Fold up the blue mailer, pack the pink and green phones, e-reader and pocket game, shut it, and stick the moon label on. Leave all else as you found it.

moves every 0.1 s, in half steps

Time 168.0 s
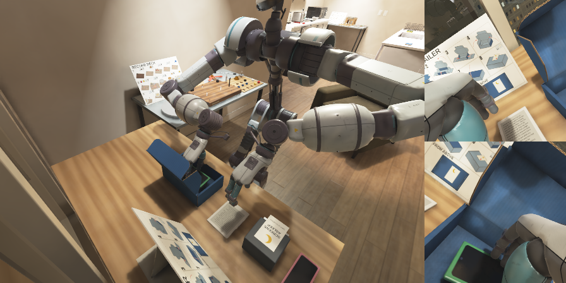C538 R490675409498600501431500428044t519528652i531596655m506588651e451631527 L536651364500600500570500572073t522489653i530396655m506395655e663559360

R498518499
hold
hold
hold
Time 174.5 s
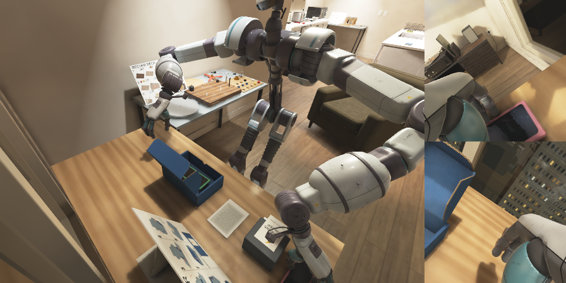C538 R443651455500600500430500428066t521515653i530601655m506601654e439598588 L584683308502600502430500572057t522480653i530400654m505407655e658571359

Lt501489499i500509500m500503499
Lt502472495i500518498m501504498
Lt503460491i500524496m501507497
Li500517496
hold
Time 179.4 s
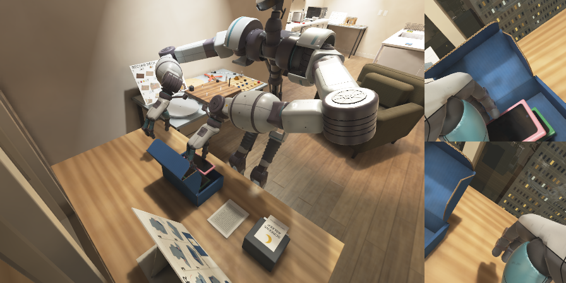C538 R443651455500600500430500428066t521515653i530601655m506601654e439598588 L496656411502600498569500573049t521475653i530407654m506404655e594564356

L481496516e479502505
L500498500501500503500e504500498
L504500498e504500498
hold
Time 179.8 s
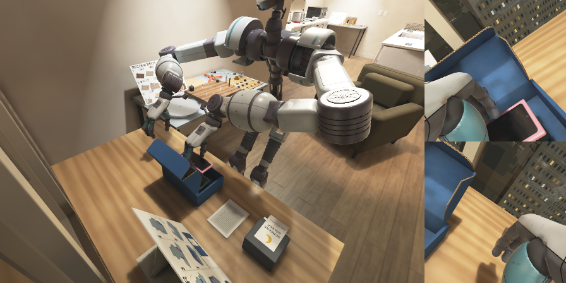C538 R444651455500600500430500428066t521515653i530601655m506601654e439598588 L493655413501600498569501572049t521475653i530407654m506404655e591564357

L498502499
L487516486
L480532476
L482546477e493524503
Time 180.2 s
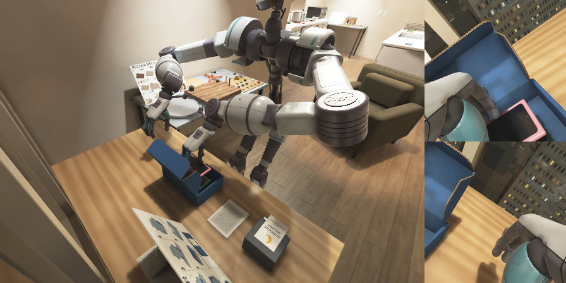C538 R443651455500600500430500428066t521515653i530601655m506601654e439598588 L491659410501600498569501572049t521475653i530407654m506404655e590567357

L487552484e493526503
L494552491e495530504
L498552499e495532504
L499540502e495526504
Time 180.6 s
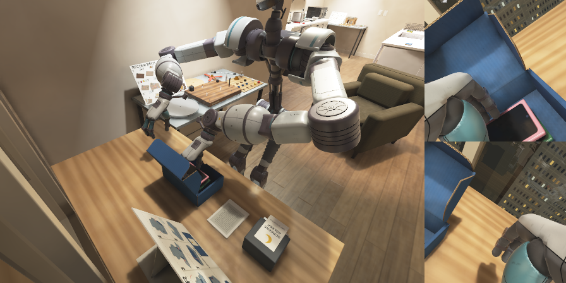C538 R443651455500600500430500428066t521515653i530601655m506601654e439598588 L489670408501600498569501572049t521475653i530407654m506404655e589573358

L502532501e495518504
L500516500
hold
hold
hold
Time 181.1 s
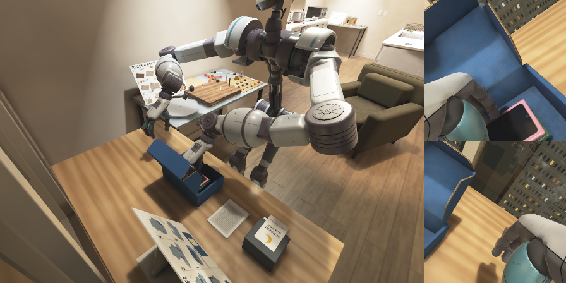C538 R443651455500600500430500428066t521515653i530601655m506601654e439598588 L489674408501600498569501572049t521475653i530407654m506404655e588575359

Lt503471492i499516497m500511497
Lt502486497i500507499m500505498
L500500500t501503500i500496500m500499499
Lt500510500i500493500m500497499
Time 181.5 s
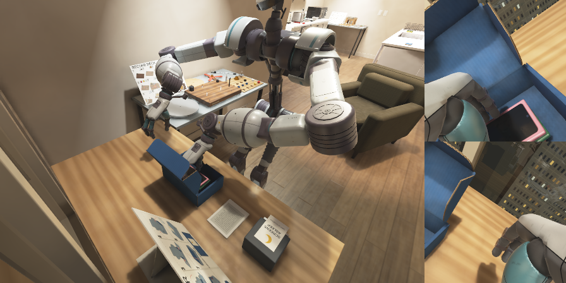C538 R443651455500600500430500428066t521515653i530601655m506601654e439598588 L489674408501600498569501572050t522475653i530406654m506403654e588575359

Lt500511500i500492500m500496500
Li500495500m500497500
Lt500502500i500499500
hold
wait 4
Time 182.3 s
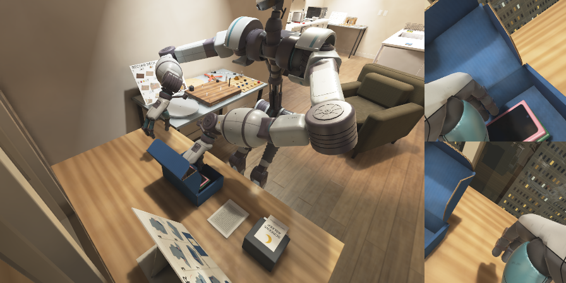C538 R443651455500600500430500428066t521515653i530601655m506601654e439598588 L489674408501600498569501572064t522484653i530400655m506399654e588575359

L507448505t500503500i500497500m500497500
L517402514500498500500t500507500i500493500m500493500e520444489
L546398525500490500500t500510500i500490500m500490500e521444490
L576432531501476498500t500511500i500490500m500490500e523472492
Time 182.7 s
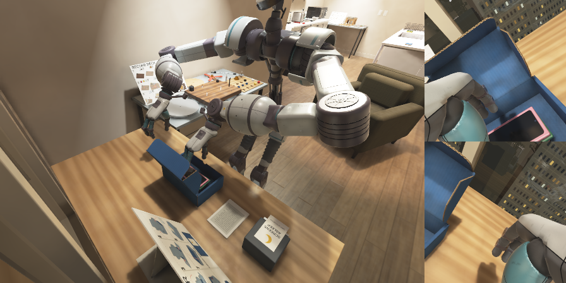C538 R443651455500600500430500428066t521515653i530601655m506601654e439597588 L496658412500600498566501575081t521492653i530391655m506391654e591567357

L590470507501458498500t500511500i500490500m500490500e526502494
L586492474501442498500t500511500i500490500m500489500e528514495
L584508456499434497500t500511500i500490500m500489500e531526494
L580510451499434497500t500508500i500493500m500491500e535526495
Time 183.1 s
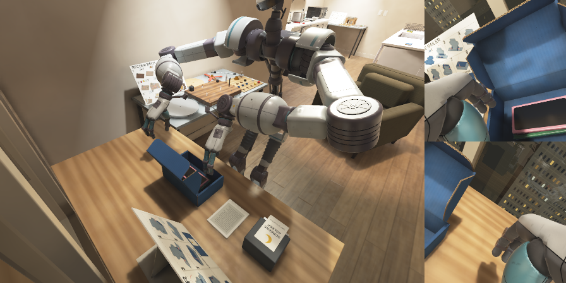C538 R443651455500600500430500428066t521515653i530601655m506601654e439598588 L514656407500600499530501596109t521507653i530377655m506377654e599570355

L571506442499434497500i500495500m500495500e539522496
L561506430499434497500e539518496
L546508415499434497500e539516496
L535510400501434496500e537512496
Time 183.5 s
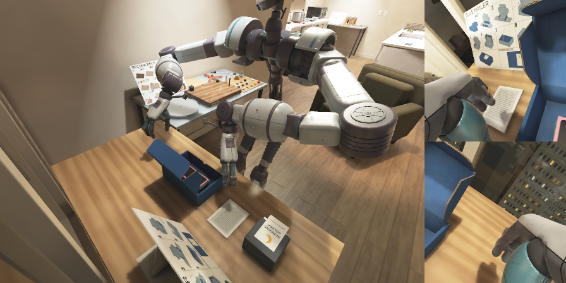C538 R443651455500600500430500428066t521515653i530601655m506601654e439598588 L524657394501600500489500599115t521509653i530374655m506374654e608574354

L521508386499434497500e530508499
L511510379499434497500e520510499
L507520378498436499500e512514501
L507544388499440497500e501524503
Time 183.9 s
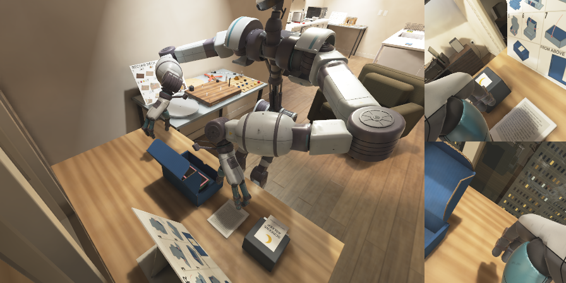C538 R443651455500600500430500428066t521515653i530601655m506601654e439598588 L528661367502600502439500580115t521509653i530374655m506374654e614576354

L505578423498460499500e490538508
L501602464498482499500e482548509
L501574491
L500526500497500501500
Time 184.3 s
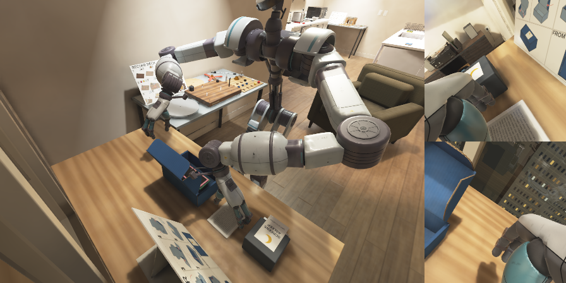C538 R443651454500600500430500428066t521515653i530601655m506601654e439598588 L528677359503600502429500571115t521509653i530374655m506374654e611584356

hold
hold
hold
hold
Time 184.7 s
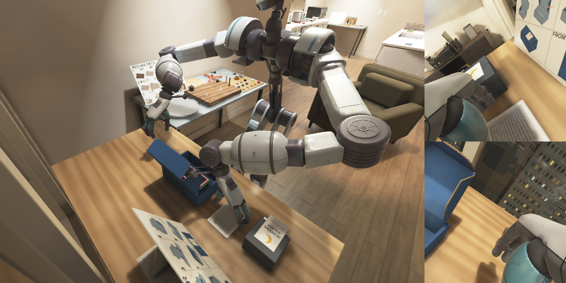C538 R443651455500600500430500428066t521515653i530601655m506601654e439598588 L528677359502600501429501571115t521509653i530374655m506374654e611584356

L498502499
L498502499
hold
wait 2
Lt500501500i498500500m500508500
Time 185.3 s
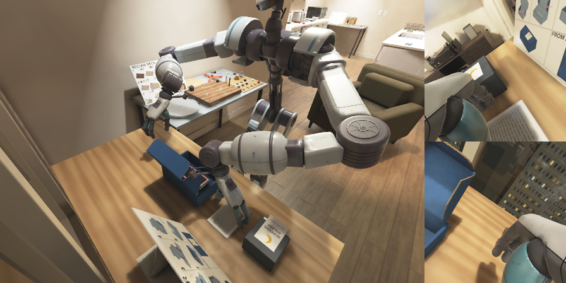C538 R443651455500600500430500428066t521515653i530601655m506601654e439598588 L528677359502600501429501571115t521509653i530374655m506374654e611584356

Lt500502499i496498499m500530493
Lt500503499i493497499m501558470
Lt500503499i493497498m502559446
Lm502536454
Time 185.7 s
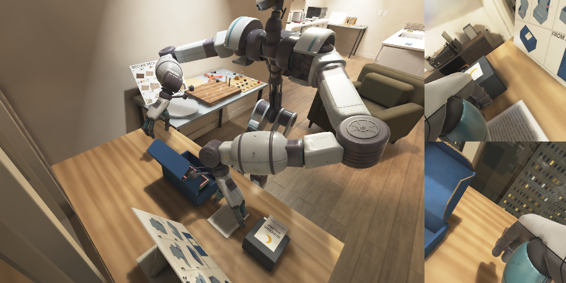C538 R443651455500600500430500428066t521515653i530601655m506601654e439598588 L528677359502600501429501571085t521512652i522373654m507441612e611584356

hold
Li500497499m501503491
Lm501500493
hold
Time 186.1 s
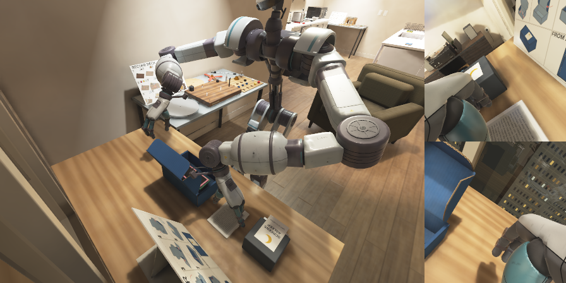C538 R443651455500600500430500428066t521515653i530601655m506601654e439598588 L528677359502600501429501571084t521514652i522372653m509446594e611584356

hold
hold
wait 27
L516476516502524501500
L528454529503548502500
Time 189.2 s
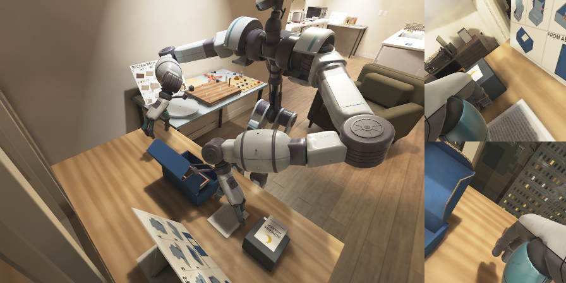C538 R443651455500600500430500428066t521515653i530601655m506601654e439598588 L528676360502600502434500575084t521514652i522372653m509445593e613583355

L526456525505558503500e567456491
L514478515509560504500e562462494
L505492506510562502500e563470497
L503494502510562502500e568476501
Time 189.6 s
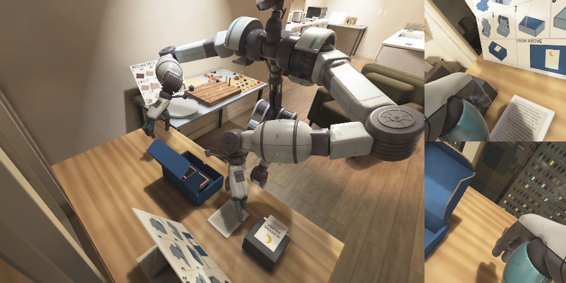C538 R443651455500600500430500428066t521515653i530601655m506601654e439598588 L532669364502600507478494597084t521514652i522372653m509445593e626575354

L503492502512560504500
L506492502512560504500
L504494501510560502500e563478507
L502496501510560500500
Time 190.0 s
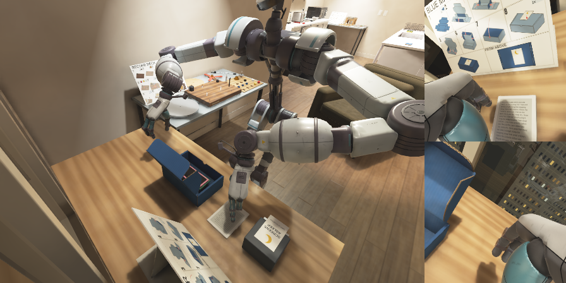C538 R443651455500600500430500428066t521515653i530601655m506601654e439598588 L533668365507599513522486597084t521514652i522372653m509445593e640571355

L497498501511560498500
L497502498512560496500
L498500496511562495500e528482505
L497500498509562497500
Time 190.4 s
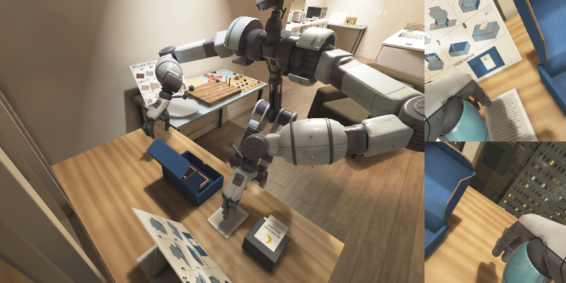C538 R443651455500600500430500428066t521515653i530601655m506601654e439598588 L533668365516598515557479580084t521514652i522372653m509445593e647568356

L497500498508560498500
L494502498508560498500e509486501
L493502495504560501500
L492500494501560503500
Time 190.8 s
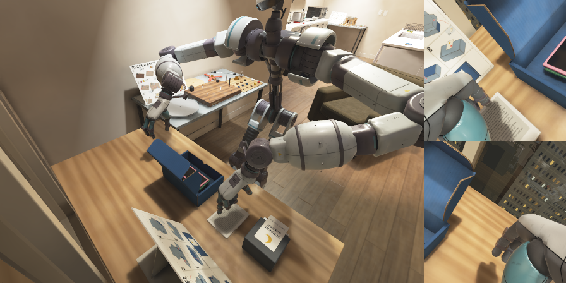C538 R443651455500600500430500428066t521515653i530601655m506601654e439598588 L533668365524597508587475541084t521514652i522372653m509445593e649565356

L495502494499560504500
L495502494501562506500e500490500
L495504494501562506500e494490498
L492504494501560506500e490494498
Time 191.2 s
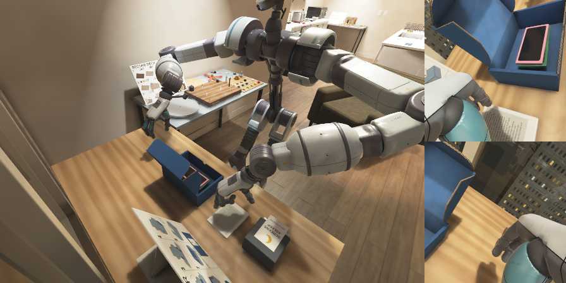C538 R443651455500600500430500428066t521515653i530601655m506601654e439598588 L531669363522598497598478498084t521514652i522372653m509445593e649563356

L493510493502558508500
L494516491505556513500
L497524491509554516500e509546504
L496524488509552518500e507556505
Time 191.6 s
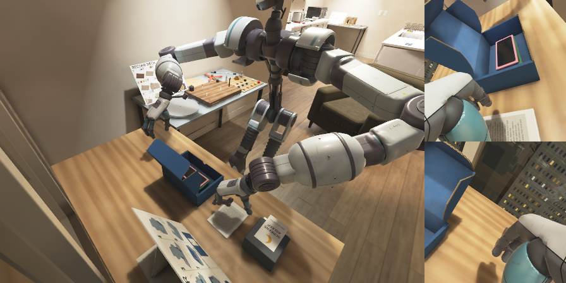C538 R443651455500600500430500428066t521515653i530601655m506601654e439598588 L529672362510599494590489458084t521514652i522372653m509445593e649568356

L498528489509554518500
L496528488509554518500
L496522492507540515500
L497510498504518508500
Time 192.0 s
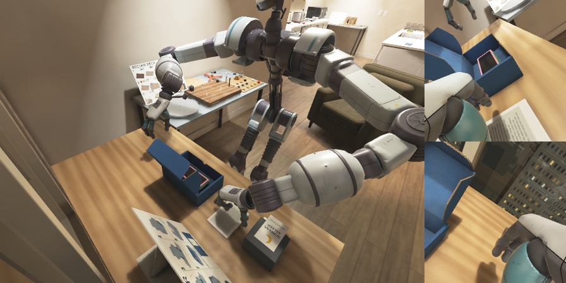C538 R443651455500600500430500428066t521515653i530601655m506601654e439598588 L528677360497600499573502431084t521514652i522372653m509445593e648578357

hold
hold
hold
hold
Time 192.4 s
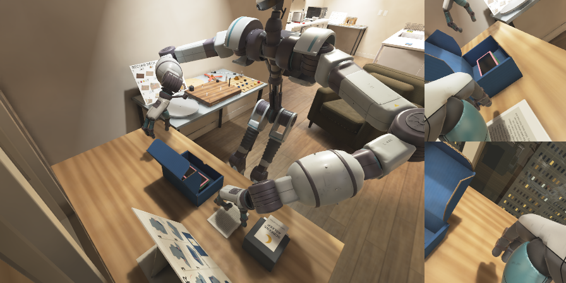C538 R443651455500600500430500428066t521515653i530601655m506601654e439598588 L528677360496600499573502431084t521514652i522372653m509445593e648578357

hold
hold
hold
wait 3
L500502500t500496501i500501500
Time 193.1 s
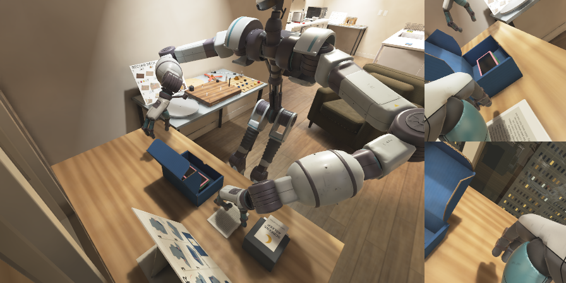C538 R443651455500600500430500428066t521515653i530601655m506601654e439598588 L528677360496600499573502431084t521513652i522372653m509445593e648578357

L500510500500502500500i500503501
L497520501t500497501
L497530501500502500500
L497534501
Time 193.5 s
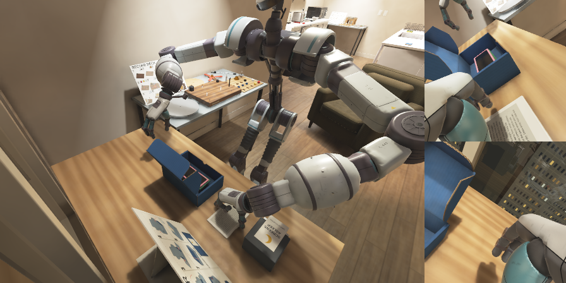C538 R443651455500600500430500428066t521515653i530601655m506601654e439598588 L528682360496600499572502430079t521510653i522375654m509445593e646580357

L500530500
L500520500
L500514500
L499514502
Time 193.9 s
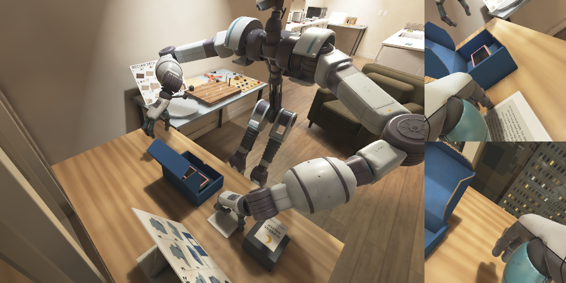C538 R443651455500600500430500428066t521515653i530601655m506601654e439598588 L528685360497600499572502430080t521511653i522375654m509445593e645583357

L500516500
L500516500
L503516499t500498501i499499500
Lt500497501
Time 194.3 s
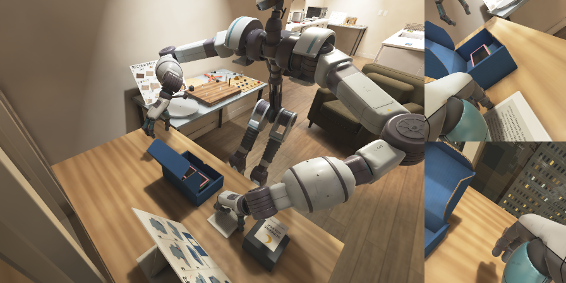C538 R443651455500600500430500428066t521515653i530601655m506601654e439598588 L527686360497600498572501430081t521512653i521375654m509445593e644583357

hold
Lt501497501i500499500
L501516498t501496501
hold
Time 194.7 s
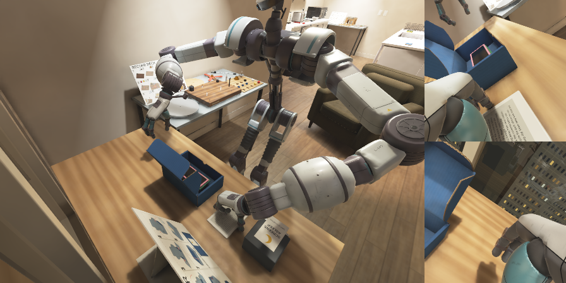C538 R443651455500600500430500428066t521515653i530601655m506601654e439598588 L527686360497600498572501430081t521511653i521375654m509445593e644583357

Lt501497501i500501500
Lt500495501i500504501
Lt500491501i500507501
Lt500487501i500509500
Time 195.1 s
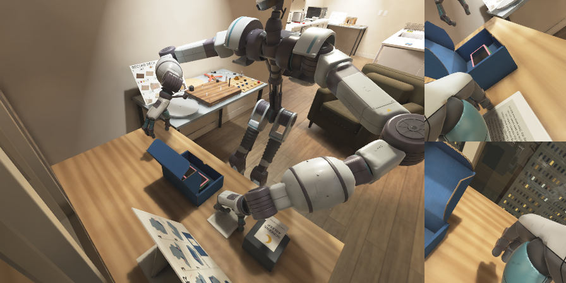C538 R443651455500600500430500428066t521515653i530601655m506601654e439598588 L527686360497600498572501430080t521512652i521378655m509445593e644583357

Lt500484501i500511500
Lt500483502
Lt501487501i501512500
Lt501494501i501505501
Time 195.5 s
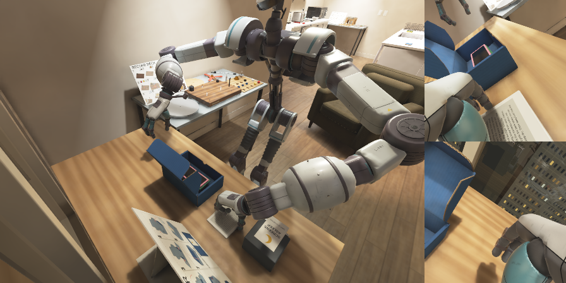C538 R443651455500600500430500428066t521515653i530601655m506601654e439598588 L527685360497600498572501430072t521506652i521381653m509445593e644583357

Lt500486502i501513502m500501497
Lt501478502i502521503m500501496
Lt501474502i502523502m500500496
Lt501473502i502523502m500500496
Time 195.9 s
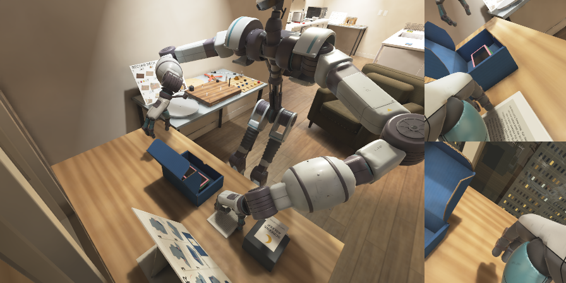C538 R443651455500600500430500428066t521515653i530601655m506601654e439598588 L527685360497600498572501430071t521506652i521383654m509446588e644583357

Lm500500496
Lm500500496
hold
Lm500500496
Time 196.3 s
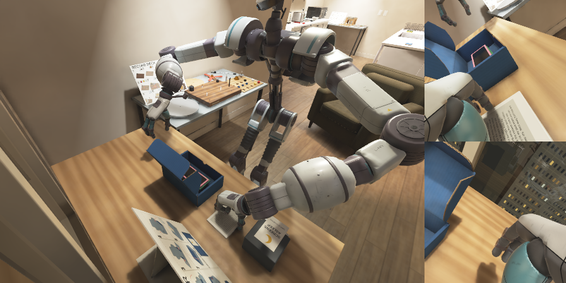C538 R443651455500600500430500428066t521515653i530601655m506601654e439598588 L527685360497600498572501430071t521506652i521383654m509446584e644583357

hold
Lm500500496
hold
Lm500499498
hold
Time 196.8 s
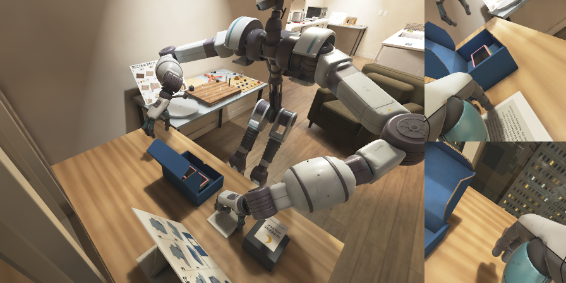C538 R443651455500600500430500428066t521515653i530601655m506601654e439598588 L527685360497600498572501430072t521506652i521383654m509445579e644583357

L503518499
L503516499
L503514499
L503510499
L503508499
L503506499
L502502501
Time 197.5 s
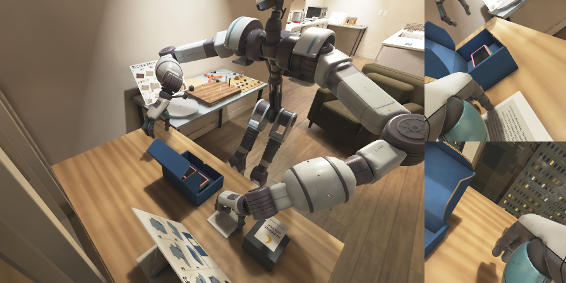C538 R443651455500600500430500428066t521515653i530601655m506601654e439598588 L527685360497600499572501430071t521505653i521383654m509445579e645583357

L502498501
L502492501
L502484501
L500478500
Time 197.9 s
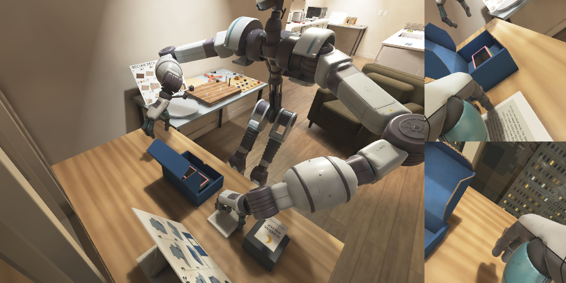C538 R443651455500600500430500428066t521515653i530601655m506601654e439598588 L528683360496600499572502430070t521505653i521382654m509445579e646582357

L500476500
L500478500
L500480500
L500486500
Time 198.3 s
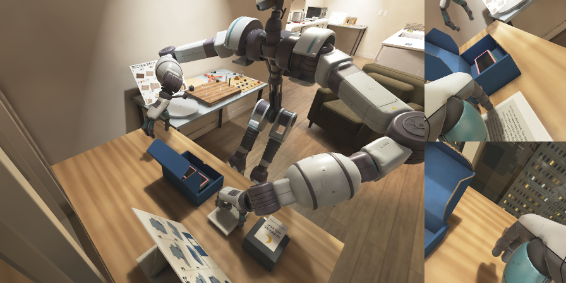C538 R443651455500600500430500428066t521515653i530601655m506601654e439598588 L528679360496600499572502430070t521505653i521382654m509445579e647581357

hold
hold
hold
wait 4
L502450501e508474498
